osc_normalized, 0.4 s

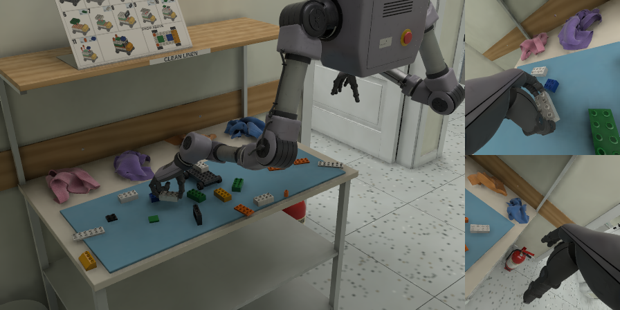R 330 -310 237, 0 0 -100, 100 0 0, 96, tips 15 -12 123, 26 105 124, 5 106 125, -16 106 122, -40 102 103. L 373 479 57, 0 0 -100, -76 -65 -1, 58, tips 15 -11 124, 24 -84 125, 5 -84 125, -11 -40 64, -27 -38 57. Base. Camera -948 1187 935, 72 -53 -44, -60 -80 -1

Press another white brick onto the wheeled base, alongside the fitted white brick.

[0.000, 0.000, 0.000, 0.000, 0.000, 0.000, -1.00, 0.000, 0.000, 0.000, 0.000, 0.000, 0.000, 0.000, 0.000, 0.000, 0.000, 0.000, 0.000, 0.000, 0.000, 0.000, 0.255, -0.371, 0.171, 0.001, 0.001, -0.408, 0.11, 0.000, -0.028, -0.013, -0.006, 0.028, -0.009, 0.000, 0.028, -0.006, -0.001, 0.000, -0.025, -0.001, 0.001, -0.018, 0.000, 0.000, 0.000]
